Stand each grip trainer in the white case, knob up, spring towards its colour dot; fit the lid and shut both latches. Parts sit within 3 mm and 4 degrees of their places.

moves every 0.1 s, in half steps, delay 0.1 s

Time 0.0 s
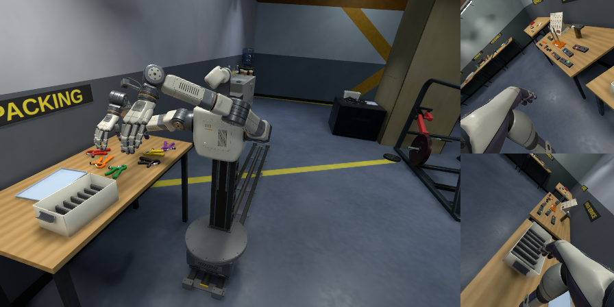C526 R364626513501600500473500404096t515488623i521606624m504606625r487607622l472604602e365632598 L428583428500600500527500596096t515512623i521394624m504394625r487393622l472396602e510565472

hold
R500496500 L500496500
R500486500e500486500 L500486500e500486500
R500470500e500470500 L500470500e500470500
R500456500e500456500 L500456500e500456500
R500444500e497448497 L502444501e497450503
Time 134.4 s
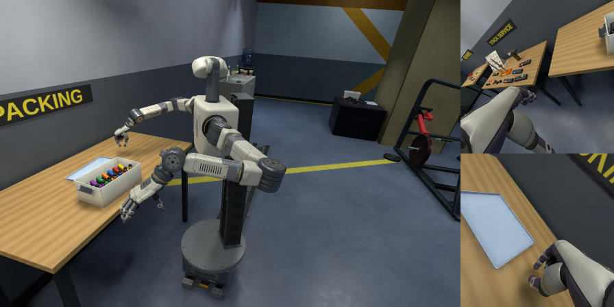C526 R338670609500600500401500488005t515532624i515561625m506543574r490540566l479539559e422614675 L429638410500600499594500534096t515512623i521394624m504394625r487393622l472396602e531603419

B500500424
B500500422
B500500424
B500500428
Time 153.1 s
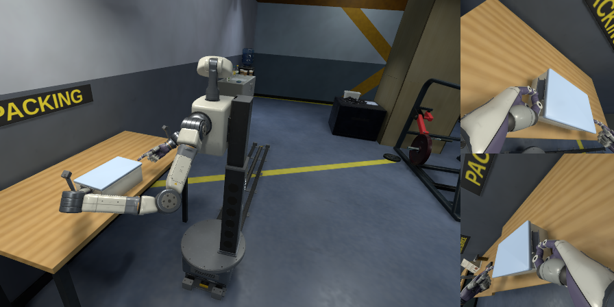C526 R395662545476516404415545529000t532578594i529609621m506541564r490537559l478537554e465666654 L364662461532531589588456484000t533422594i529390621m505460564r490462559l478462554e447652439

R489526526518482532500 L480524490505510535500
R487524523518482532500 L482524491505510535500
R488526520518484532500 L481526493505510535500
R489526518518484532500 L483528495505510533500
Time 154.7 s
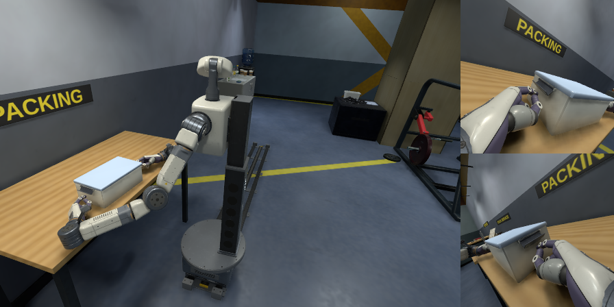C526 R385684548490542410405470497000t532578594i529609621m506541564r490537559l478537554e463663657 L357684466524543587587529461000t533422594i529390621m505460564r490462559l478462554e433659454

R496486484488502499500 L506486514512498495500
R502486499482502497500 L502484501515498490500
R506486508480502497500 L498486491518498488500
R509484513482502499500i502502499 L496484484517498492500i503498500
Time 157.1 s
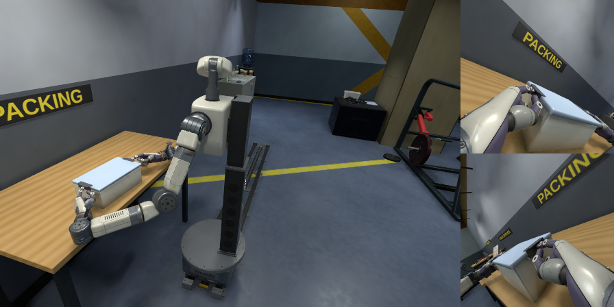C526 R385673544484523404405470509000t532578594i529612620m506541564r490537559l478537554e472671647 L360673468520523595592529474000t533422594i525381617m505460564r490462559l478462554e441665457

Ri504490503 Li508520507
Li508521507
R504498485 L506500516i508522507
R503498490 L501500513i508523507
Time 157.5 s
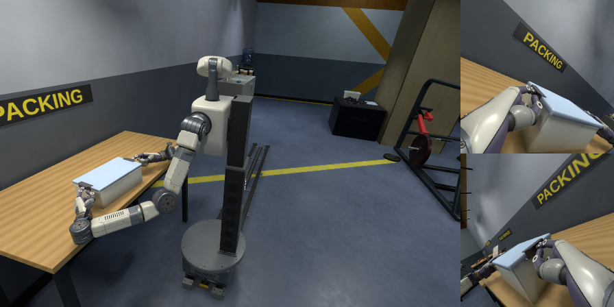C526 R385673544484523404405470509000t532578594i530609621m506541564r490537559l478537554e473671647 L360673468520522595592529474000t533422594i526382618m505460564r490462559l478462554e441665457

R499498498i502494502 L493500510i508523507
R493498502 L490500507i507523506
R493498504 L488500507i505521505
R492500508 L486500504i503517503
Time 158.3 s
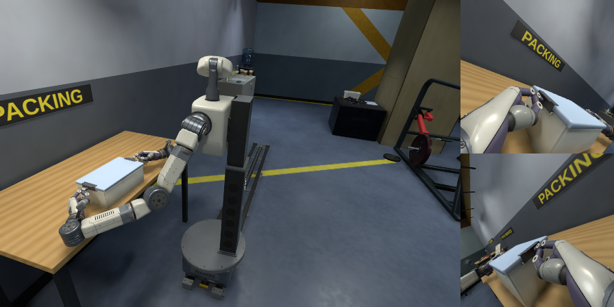C526 R385673550488524404405470504000t532578594i532605623m506541564r490537559l478537554e470667654 L355672464524524594590530469000t533422594i534408626m505460564r490462559l478462554e431659454

R535464539 L502462449i496485496
R540450534i499502499 L510450449i496486496
R539444523 L516444457i498491497
R534446512e506472537 L517446467
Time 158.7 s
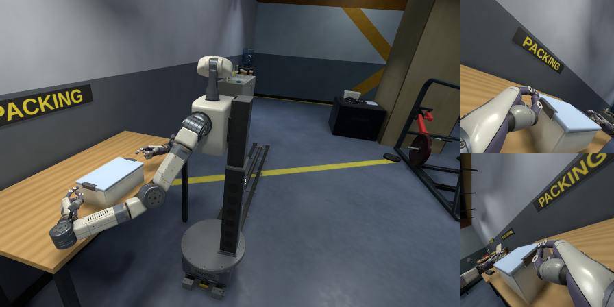C526 R391665556488525404405470504000t532578594i529609621m506541564r490537559l478537554e473663662 L356665456525524594590530469000t533422594i529393622m505460564r490462559l478462554e429654450

R524462505e501480525 L514462481
R510480501e499490512 L507480491
Re499498502
hold
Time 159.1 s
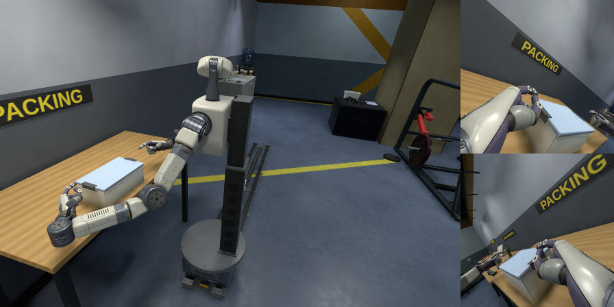C526 R395659557488525404405470504000t532578594i529610621m506541564r490537559l478537554e474659667 L358659453525525594590530468000t533422594i529391621m505460564r490462559l478462554e431653448

R500500500
hold
hold
hold
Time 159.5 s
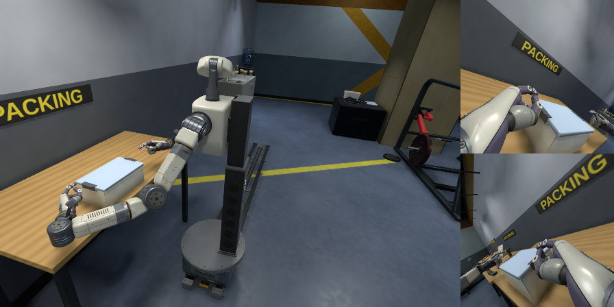C526 R395659557488525404405470504000t532578594i529610621m506541564r490537559l478537554e474659667 L358659453525524594590530468000t533422594i529390621m505460564r490462559l478462554e431653448

hold
hold
hold
hold
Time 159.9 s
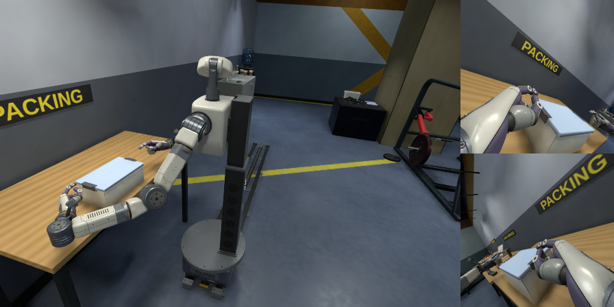C526 R395659557488525404405470504000t532578594i529610621m506541564r490537559l478537554e474659667 L358659453525524594590530468000t533422594i529390621m505460564r490462559l478462554e431653448

done
